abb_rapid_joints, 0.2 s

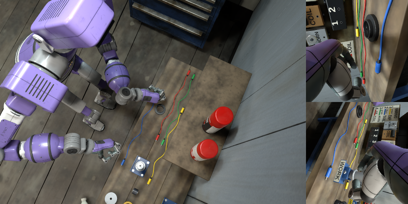R joints -13 54 2 136 17 -33 -36, 379 -271 110, 65 -36 -67, 41 91 -9, 13, tips 17 27 106, 17 66 107, 6 44 74, -10 40 66. L joints 27 6 -45 101 -61 -89 11, 421 139 54, 13 85 -51, -99 15 0, 12, tips 17 -28 106, 18 -66 108, 7 -43 75, -10 -40 66. Torso joints 428. Base. Camera 538 -286 1320, -9 26 -96, 90 43 3
T_ROB_R: MoveAbsJ [-12.8,53.7,1.9,135.6,16.9,-33.4,-36.5], vmax, fine, tool0;
T_ROB_R: g_MoveTo 12.7;
T_ROB_R: Set_thumb [17.4,27.4,106.2];
T_ROB_R: Set_index [17.3,66.5,107.3];
T_ROB_R: Set_middle [6.1,43.6,74.3];
T_ROB_R: Set_ring [-9.8,40.0,66.2];
T_ROB_L: MoveAbsJ [26.8,5.7,-44.9,101.1,-60.7,-89.0,10.9], vmax, fine, tool0;
T_ROB_L: g_MoveTo 12.3;
T_ROB_L: Set_thumb [17.0,-27.6,106.0];
T_ROB_L: Set_index [17.5,-66.4,108.0];
T_ROB_L: Set_middle [6.6,-43.3,74.7];
T_ROB_L: Set_ring [-9.8,-40.4,66.1];
Set_torso [428.4];
Set_base [0.0,0.0,0.0];

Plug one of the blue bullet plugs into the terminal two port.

T_ROB_R: g_MoveTo 12.8;
T_ROB_R: Set_thumb [17.4,27.1,106.2];
T_ROB_R: Set_index [17.0,66.5,107.3];
T_ROB_R: Set_middle [6.0,43.7,74.5];
T_ROB_R: Set_ring [-9.9,40.0,66.3];
T_ROB_L: MoveAbsJ [27.8,5.1,-45.4,99.7,-60.7,-90.2,12.2], vmax, fine, tool0;
T_ROB_L: g_MoveTo 12.4;
T_ROB_L: Set_thumb [17.0,-27.4,106.0];
T_ROB_L: Set_index [16.9,-66.6,107.2];
T_ROB_L: Set_middle [6.0,-43.2,74.9];
T_ROB_L: Set_ring [-9.8,-39.7,65.9];
Set_base [-0.2,-0.2,0.0];
